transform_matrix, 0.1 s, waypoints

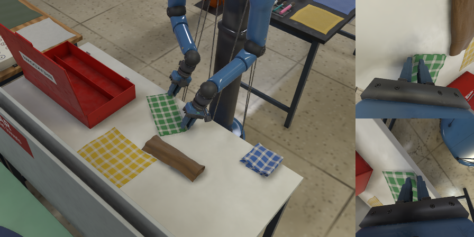R 308 -46 19, 37 -23 -90, -77 47 -44, 17. L 430 153 19, 37 -22 -90, 77 -48 43, 18. Base. Camera 1357 899 1305, -53 -45 -72, -67 74 3
right matrix: -0.523 -0.767 0.373 0.308 -0.853 0.471 -0.226 -0.046 -0.002 -0.436 -0.900 0.019; gripper: 0.017
left matrix: 0.527 0.765 0.369 0.430 0.850 -0.477 -0.224 0.153 0.004 0.432 -0.902 0.019; gripper: 0.018
base: 0.000 0.000 0.000

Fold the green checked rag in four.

right matrix: -0.523 -0.768 0.370 0.298 -0.853 0.472 -0.224 -0.040 -0.003 -0.432 -0.902 0.029; gripper: 0.022
left matrix: 0.528 0.765 0.370 0.422 0.849 -0.477 -0.225 0.158 0.004 0.433 -0.902 0.031; gripper: 0.022
base: 0.000 -0.001 -0.001
